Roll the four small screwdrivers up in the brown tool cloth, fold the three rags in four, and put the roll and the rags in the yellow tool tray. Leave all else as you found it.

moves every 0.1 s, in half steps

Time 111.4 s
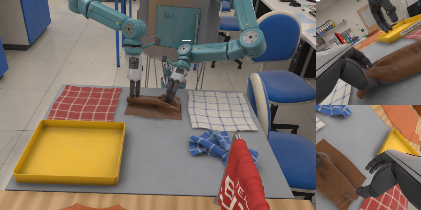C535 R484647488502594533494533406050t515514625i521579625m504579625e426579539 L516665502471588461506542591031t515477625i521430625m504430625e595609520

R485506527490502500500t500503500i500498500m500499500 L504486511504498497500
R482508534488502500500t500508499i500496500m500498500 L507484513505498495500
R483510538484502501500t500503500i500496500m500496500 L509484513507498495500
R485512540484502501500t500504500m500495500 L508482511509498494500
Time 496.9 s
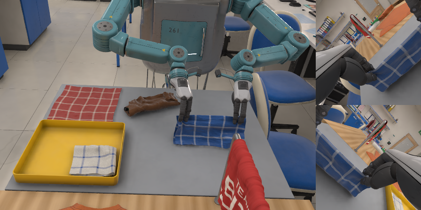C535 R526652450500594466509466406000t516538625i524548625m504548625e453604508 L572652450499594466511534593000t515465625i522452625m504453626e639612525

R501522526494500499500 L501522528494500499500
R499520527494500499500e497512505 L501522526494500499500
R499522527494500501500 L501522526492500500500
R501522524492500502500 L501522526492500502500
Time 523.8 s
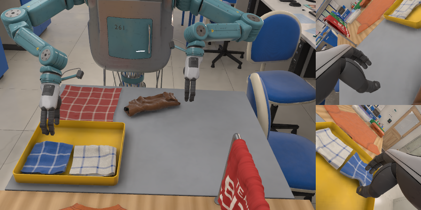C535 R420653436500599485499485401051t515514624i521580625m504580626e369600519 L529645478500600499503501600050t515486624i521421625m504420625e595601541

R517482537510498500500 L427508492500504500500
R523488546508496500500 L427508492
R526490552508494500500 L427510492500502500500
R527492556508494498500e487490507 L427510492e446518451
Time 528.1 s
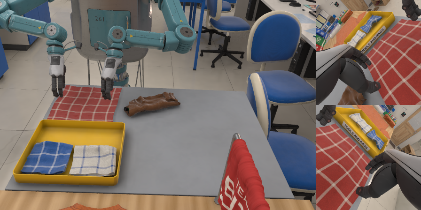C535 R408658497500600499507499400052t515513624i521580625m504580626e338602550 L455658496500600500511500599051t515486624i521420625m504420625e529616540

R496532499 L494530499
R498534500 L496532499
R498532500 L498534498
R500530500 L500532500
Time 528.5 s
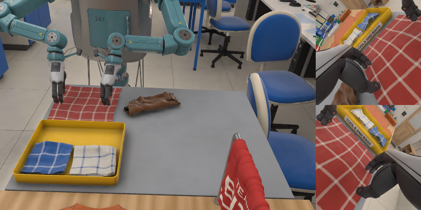C535 R407665497500600499507499400052t515513624i521580625m504580626e339605551 L454665496500600500511500599051t515486624i521420625m504420625e528619541

R500528500 L500528500
R500526500 L500524500
R500520500 L500520500
R500514500 L500514500
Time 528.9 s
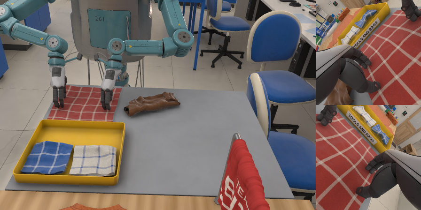C535 R408670497500600499507499400052t515513624i521580625m504580626e339608552 L454670496500600500511500599051t515486624i521420625m504420625e528622543

R500510500 L502510500
hold
hold
R500506498t500504500i500497500m500497500 L500504498500500500500t500496500i500502500m500503500
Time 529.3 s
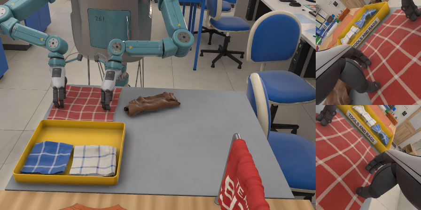C535 R408670497500600499507499400052t515513624i521580625m504580625e340608552 L454671496500600499511501599051t515486624i521420625m504420625e528622543

R499506496t500506500i500495500m500495500 L499504496t500494500i500505500m500505500
R499506496i500495500m500495500 L501504494
R499506494t500505500i500495500m500495500e501496496 L500504492i500504500m500505500
R499506494t500504500i500495500m500495500e503496495 L500504492t500496500i500505500m500505500
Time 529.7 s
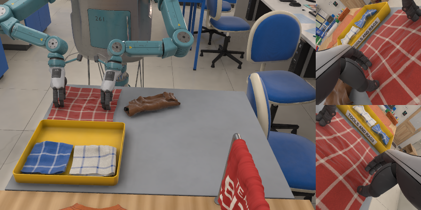C535 R408670496500600499507499400042t515517624i521574625m504574625e340608551 L454671495500600499511501599041t515482624i521426625m504426625e527622543

R499506494t500504500i500495500m500495500 L500504492m500504500
R499506494t501504500i500495500m500495500 L501504494t500496500i500504500m500504500
R499506494500502500500t501504500i500495500m500495500 L499504494i500504500m500504500
R501506494t501504500i500494500m500495500 L499504494t500496500i500504500m500504500
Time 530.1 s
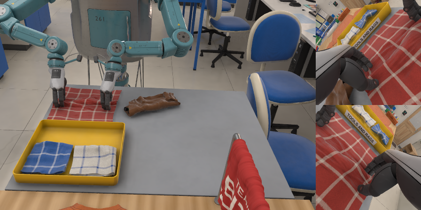C535 R408670495500600499506499400033t515520624i521568626m504568625e340608551 L454671494500600499511501599033t515479624i521431625m504431625e527622543

R501506494t500504500i500494500m500495500 L501504494i500504500m500504500
R499506494t500505500i500494500m500495500 L501504494t500496500i500504500m500504500e501494496
R499506494i500494500m500495500 L500504492t500496500i500504500m500504500
R499506494t500505500i500494500m500495500 L500504492t500496500i500504500m500504500
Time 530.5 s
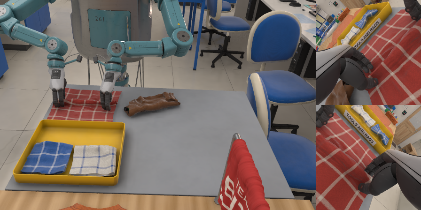C535 R408670494500600499506499400023t515523624i521561626m504561625e341608550 L454671493500600499511501599024t515476624i521436625m504436625e527621542

R499506494t500505500i500494500m500495500 L499504494t500496500i500504500m500504500
R499506494t500505500i500494500m500495500 L499504494t501496500i500504500m500504500
R499506494t500505500i500494500m500495500 L498504492t501495500i500504500m500504500
R499506494t501505500i500493499m500495500 L500504492i500504500m500504500
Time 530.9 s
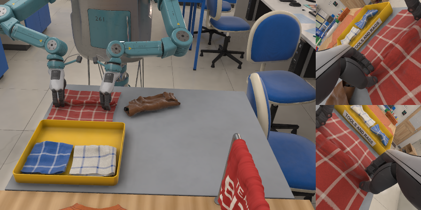C535 R408670492500600499506499400011t515528624i521554626m504555625e341608550 L454671491500600499511501599015t515471624i521441625m504441625e526621541

R499506494t501506500i500493499m500495500 L501504494t500495500i500504500m500504500
R499506494t500506500i500494499m500495500 L501504494t500495500i500504500m500504500
R499506494t500506500m500495500 L498504492i500504500m500505500
R499506494t500506500m500495500 Lt500495500i500505500m500505500
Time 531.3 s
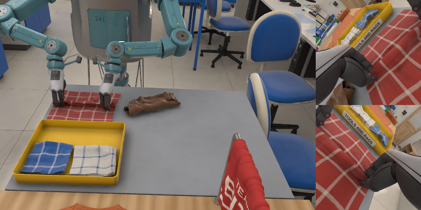C535 R408670491500600499506499400001t515533625i521547625m504549626e342608549 L454671490500600499511501599005t515467624i521446625m504447625e526621541

Rt500502500m500499500 L501504496t500495500i500504500m500505500
Rt501510497i499495498m500497498 Lt500495500i500505500m500505500
R500508498t502516495i499491496m500495497 Lt500494500i500505499m500505500
Rt502520494i499489496m501494497 Lt500497499i500502499m500501499
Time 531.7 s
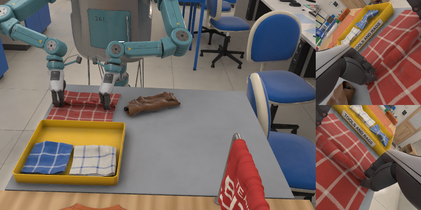C535 R408670491500600499506499400000t515533625i521546624m504549625e342608549 L454670490500600499511501599000t515465625i521450626m504451626e526620541

Rt502519494m501494497 Lt501489497i499506498m500503498
Ri497491496 Lt502483494i499510496m500506497
Lt502480493i499512495m500507497
hold
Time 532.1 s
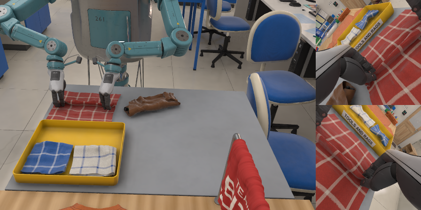C535 R408670491500600499506499400000t514534625i520546624m504549626e342608549 L454670490500600499511501599000t515464625i522451625m503451626e526620541

hold
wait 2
R498498500 L500498500
R498490500 L502488500
R498478500 L502478500
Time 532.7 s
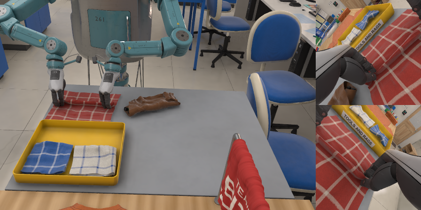C535 R408669491500600499506499400000t514534625i520546624m504549626e342607549 L454669490500600499511501599000t515464625i523451625m503451626e526620541

R500470500 L502468500
R500464500 L500462500
R500460498e493474497 L500460498
R498458498 L500460498
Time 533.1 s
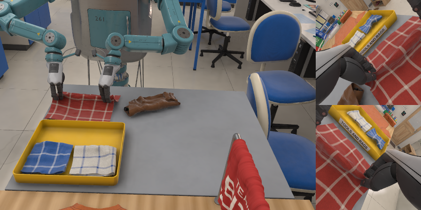C535 R408661491500600499506499400000t514534625i520546624m504549626e341604548 L454661490500600499511501599000t515464625i523451625m503451626e526617539

R500458498 L500458498
R499460496 L499458496
R498458492 L501458494
R500458490500498500500 L500460492e502476487
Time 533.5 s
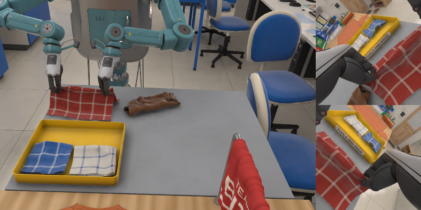C535 R408652490500600499506499400000t514534625i520546624m504549626e340599548 L454652489500600499511501599000t515464625i523451625m503452626e526613538

R500460488 L502460489
R498464488 L502464487
R499462484 L501464485
R498464480498500500500 L501464482498498500500
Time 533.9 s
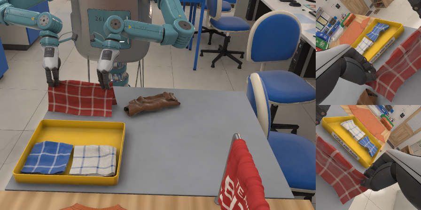C535 R408644487500600499507499400000t514534625i520546624m504549626e340596546 L454644486500600499511501599000t515464625i523451625m503452626e526609535

R499466476e505478493 L499464476
R499472472496498501500e505480493 L501472471496500501500
R498478468494498499500 L500480469494500499500
R498490466494500499500 L500490467494500499500
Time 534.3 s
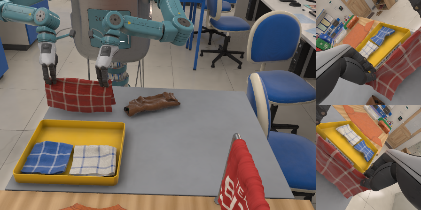C535 R408639481500600496508496400000t514534625i520546624m504549626e342592545 L454639481500600496510504599000t515464625i523451625m503452626e524605534

R498496468494500501500 L500496467494500501500
R499500472494500501500 L501500471494500501500
R499502476494500499500 L501500475494500499500
R499502482 L501500482494500499500
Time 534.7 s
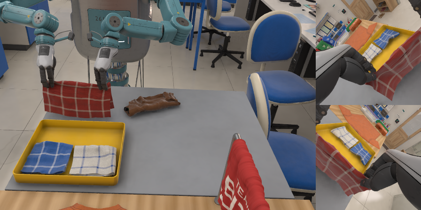C535 R407638474500600492507492401000t514534625i520546624m504549626e344593544 L454638474500600492510508599000t515464625i523451625m503452625e522605533

R500500488496500501500 L500502488
hold
R500500498
L500500500
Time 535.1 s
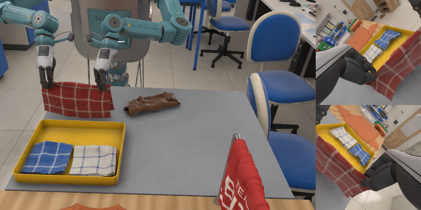C535 R407638473500600490507490401000t514534625i520546624m504549626e344593543 L454638472500600491510509599000t515464625i523451625m503452625e522605533

hold
hold
hold
hold
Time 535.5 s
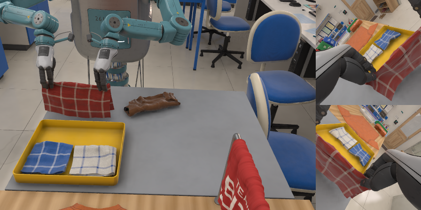C535 R407638473500600490507490401000t514534625i520546624m504549626e344593543 L454638472500600491510509599000t515464625i523451625m503452625e522605533

hold
hold
hold
hold
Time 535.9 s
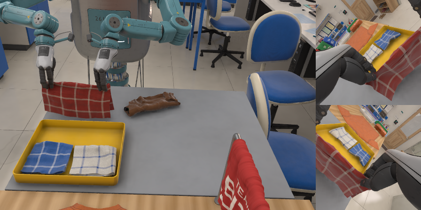C535 R407638473500600490507491401000t514534625i520546624m504549626e344593543 L454638472500600491510509599000t515464625i523451625m503452625e522605533

hold
hold
hold
R500500498496500499500 L502500498496500501500
R500500498492498500500 L501500496492502500500
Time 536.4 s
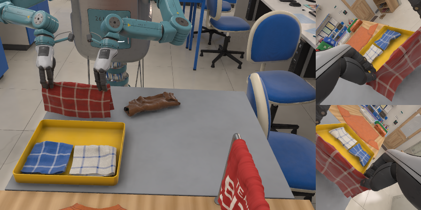C535 R407638473500599489507489401000t514534625i520546624m504549626e344593543 L454638472500599490510510599000t515464625i523451625m503452625e522605533

R500502498488498500500 L500502498488502500500
R500502498484498501500 L500502498484502501500
R500502498480498502500 L500502500480502500500
R498504502480498500500 L500504502478502500500e516508507
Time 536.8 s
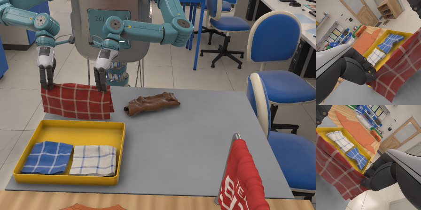C535 R408638472500598478509478403000t514534625i520546624m504549626e342595545 L454638471500598478512522597000t515464625i523451625m503452625e524607534

R499514506478500500500 L501512506478500500500
R500520510476500501500 L502520510478500500500
R499526516480500500500e489524514 L501526516480500500500
R500528520486500501500 L500528520486500501500
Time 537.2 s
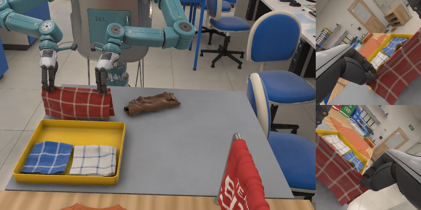C535 R407642474500593463509463408000t514534625i520546624m504549626e340600548 L454642473499593463512537592000t515463625i523451625m503452625e527611537

R501528524490500502500 L501528524492500500500
R501524526494500501500 L503524526494500499500
R499522529 L503524528
R499522529498500498500 L501522528498500500500
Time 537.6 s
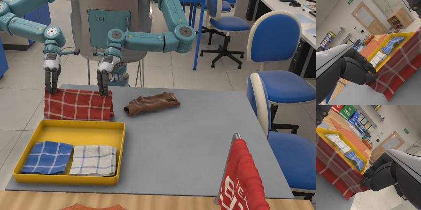C535 R408647479499591458509458410000t514534625i520546624m504549626e338605551 L454647478499591458512542590000t515463625i523451625m503452625e529616540

R499524529 L499524529498500500500
R499524529496500501500 L501522528496500501500e506512511
R499522529 L501522528
R499522529496500501500 L501522528496500501500
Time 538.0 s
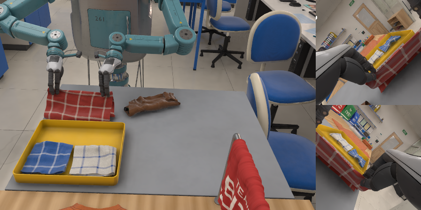C535 R408652485499590456509456411000t514534625i520546624m504549626e337608554 L454651484499590456512544589000t515463625i523451625m503452625e530619542

R499522527 L501524528
R501524526498500500500 L501522526498500498500
R501522526496500501500 L501522526498500498500
R501524528e496512511 L501524528496500499500
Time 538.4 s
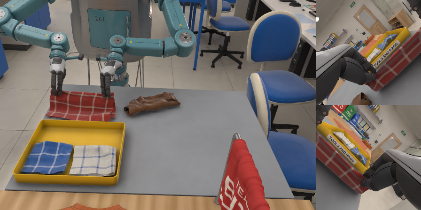C535 R408657491499589454509454412000t514534625i520546624m504549626e336612557 L454656490499589454512546588000t515463625i523451625m503452625e531623545

R499524527496500499500e496512511 L501524526496500501500
R499524525 L501524526496500501500
R499524525496500501500 L501524526
R501524526 L501526524498500500500e502512510
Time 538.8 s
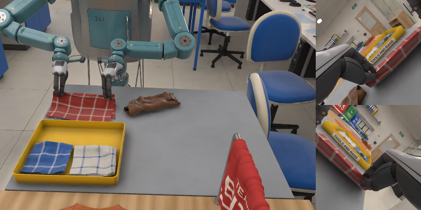C535 R408662496499587451509451413000t514534625i520546624m504549626e336615559 L454661496499587451512548587000t515463625i523451625m503452625e531627548

R501524524498500500500 L502526522498500498500e500510508
R500522520498500500500 L502522520496500499500e500512510
R499520516498500500500 L501518518e500510510
R498516513 L501516514
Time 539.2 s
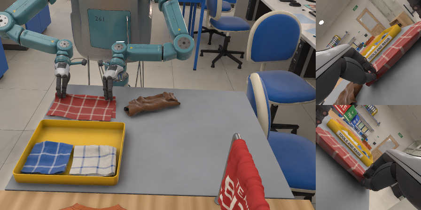C535 R408666501499586450509450414000t514534625i520546624m504549626e336618561 L454666500499586449512550586000t515463625i523451625m503452625e531629550

R500512510 L500512510
R499508506 L501508506
L500504502
hold
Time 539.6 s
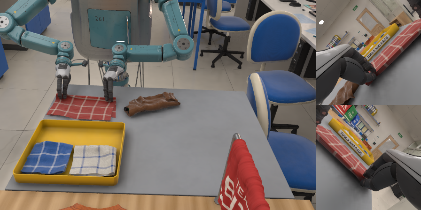C535 R408668502499586450509450414000t514534625i520546624m504549626e336619562 L454668502499586449512550586000t515463625i523451625m503452625e531630551

hold
R500500500
hold
Rt502511496i501499499m500502499 L500498500t501490496i498502499m501498499
R500498502502500500500t502497499i502516502m500514500 L500496502504500499500t500505499i499486501m501486500
R500496502506500499500t501487500i501522502m500526502 L500496502506500501500t500516500i500477501m501477501
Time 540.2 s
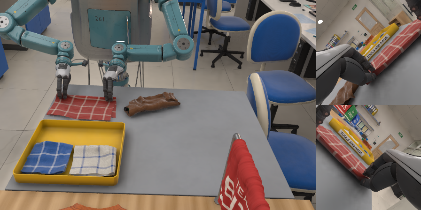C535 R408668502499587451509451413006t515534624i521553626m504557625e336619562 L454668502499587451512549587005t515464624i522444626m504444625e531630551

R500496502510500500500t501483500i500524500m500520500 L500496502508500500500t500519500i499479500m500481500
R501496504510500500500t500488500i500517499m500512499 L500496502510500500500t500513500i499486499m500487500
R499496506510500500500 L501496506510500500500
R499496515512500500500i500503500 L501496514512500500500i500498500
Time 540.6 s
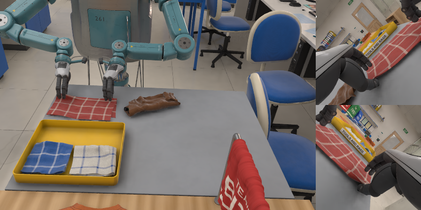C535 R408667504499591458509458410039t515520624i521574625m504574625e336618561 L454667503499590457512542590039t515480624i521426625m504426625e531629550

R500492522516500499500 L500492522516500499500
R501482524522500500500 L500482522522500500500
R501472518524500499500e493468485 L500474520524500499500
R502480510516500499500 L500480512518500499500
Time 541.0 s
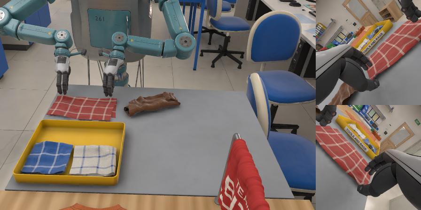C535 R408663509500596472509472405040t515519624i521574625m504574625e334613560 L455663508499596472512528595040t515481624i521426626m504426626e532628549

hold
R500500502502500500500
hold
hold
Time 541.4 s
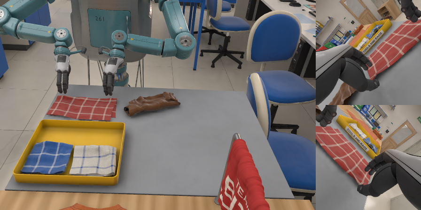C535 R408663509500596473509473404040t515519624i521574625m504574625e334612559 L455663508500596473512526596040t515481624i521426626m504426626e531627548

R507484493508496500500t500503500i500498500m500498500 L520480496506498501500
R514470487515490501500t500505500i500497500m500499500 L541460492515498501500e537466491
R524470485515488503500t500502500i500498500m500498500 L555456489516498501500e548458495
R528478485513490504500t500504500i500497500 L557464491514498499500e549466503
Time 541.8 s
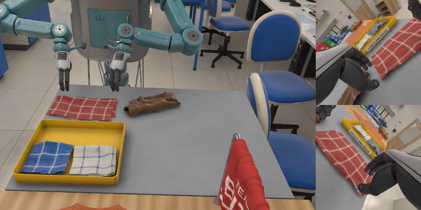C535 R411658507500598482515482403035t515522624i521572625m504572625e335608556 L463656507499598482511518598040t515481624i521426626m504426626e538622547

R533486483511492504500t500499500i499500500 L559472491510498500500e551470511
R537494483509492504500i500501500 L561478490508498500500e552472516
R545496479507490507500 L563480490506496501500e553472522
R551496478506490509500 L566482491504496499500e554472526
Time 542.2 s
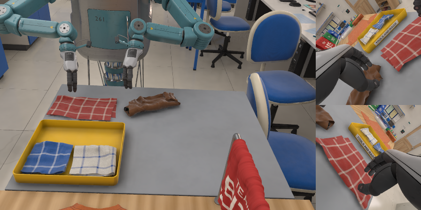C535 R420657503496599488523490403035t515522624i521572625m504572625e342607548 L476651506499599488508512599040t515481624i521426626m504426626e549616551

R557496477504492509500 L568486491504498499500e555470530
R559498477504492511500 L569488491504498499500e553470535
R561498476502492512500 L569488491504496499500e550470537
R561498476502492512500 L568490491504496499500e546468538
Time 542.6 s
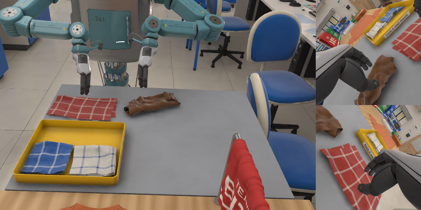C535 R432656498489599491529494404035t515522624i521572625m504572625e356606540 L491648504500600491506509599040t515481624i521426626m504426626e561609558

R561500476500492512500 L568492491504498501500
R561500476500492512500 L568492491504498501500
R559506477500492510500 L568494493504496499500
R557514477498492511500 L566496493504496499500
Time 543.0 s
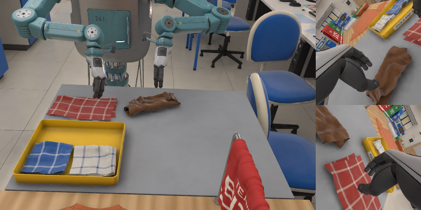C535 R445657493480598490535498406035t515522624i521572625m504572625e372605535 L506647502500600493504506600040t515481624i521426626m504426626e569603567

R555520477498492511500e567498489 L562496494504496501500
R553524480498492511500e566498493 L558496495504498501500
R545522481498494509500 L548496495504498499500
R536520485497496507500 L538498495504498499500
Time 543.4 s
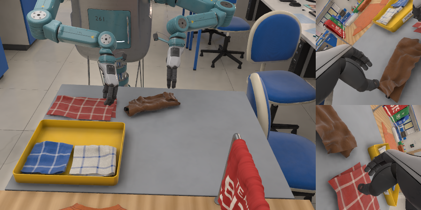C535 R455662489474596488539500408035t515522624i521572625m504572625e386605533 L517646502500600497502503600040t515481624i521426626m504426626e574598575

R524516489499496504500 L528500497
R517510493 L520500498
R509506496500498500500 L510500500
L502500500500498500500
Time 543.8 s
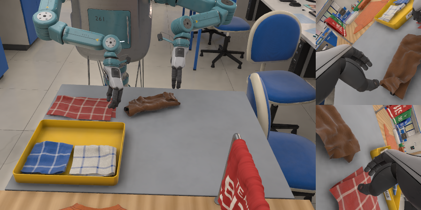C535 R458664488472595487541500409035t515522624i521572625m504572625e391606534 L521646501500600497502503600040t515481624i521426626m504426626e576596577

hold
hold
R499506496
R501512494
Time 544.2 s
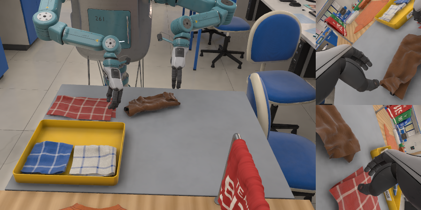C535 R458665487472595487541500409035t515522624i521572625m504572625e391606534 L521646501500600497501503600040t515481624i521426626m504426626e576596577

R503516493
R503516495
R501516496
R502514498
